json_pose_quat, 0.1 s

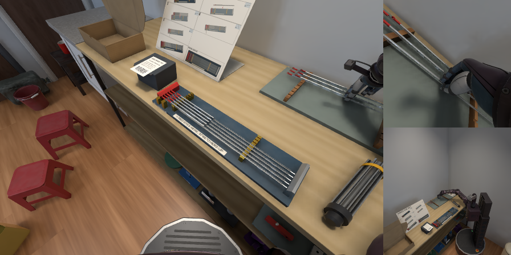R 559 -522 783, 0 0 -100, 72 -69 0, 1, tips 13 32 105, 20 46 106, 5 46 105, -8 34 53, -18 33 48. Base. Head 2 52. Camera 126 0 1147, 62 2 -79, 4 -100 0
{"arm": {"position": [0.559, -0.522, 0.783], "rotation": [0.001, -0.920, -0.391, 0.002], "gripper": 0.001, "thumb": [0.013, 0.032, 0.105], "index": [0.020, 0.046, 0.106], "middle": [0.005, 0.046, 0.105], "ring": [-0.008, 0.034, 0.053], "little": [-0.018, 0.033, 0.048]}, "base": [0.000, 0.000, 0.000], "head": [0.035, 0.907]}

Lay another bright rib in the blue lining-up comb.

{"arm": {"position": [0.559, -0.522, 0.782], "gripper": 0.000, "thumb": [0.013, 0.037, 0.103], "index": [0.020, 0.044, 0.105], "ring": [-0.008, 0.035, 0.052], "little": [-0.017, 0.034, 0.047]}}
